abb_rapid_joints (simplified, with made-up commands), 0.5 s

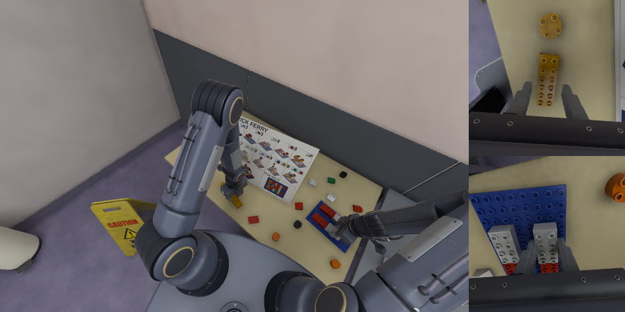R joints 19 48 -14 117 27 8 62, 371 -303 34, 9 17 -98, -89 46 0, 31. L joints -20 57 -20 120 -18 8 84, 365 149 48, -1 0 -100, 85 -53 0, 46. Torso joints 583. Base. Camera 42 25 828, 55 21 -81, 35 -94 0
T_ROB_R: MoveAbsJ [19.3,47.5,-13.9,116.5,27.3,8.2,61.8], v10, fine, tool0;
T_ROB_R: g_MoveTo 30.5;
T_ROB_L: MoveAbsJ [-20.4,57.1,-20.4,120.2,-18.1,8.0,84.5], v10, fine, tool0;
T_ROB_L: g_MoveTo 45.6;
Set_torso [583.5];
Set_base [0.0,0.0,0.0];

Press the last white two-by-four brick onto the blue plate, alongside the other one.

T_ROB_R: MoveAbsJ [19.9,48.5,-13.3,116.0,27.4,7.7,61.6], v10, fine, tool0;
T_ROB_R: g_MoveTo 20.6;
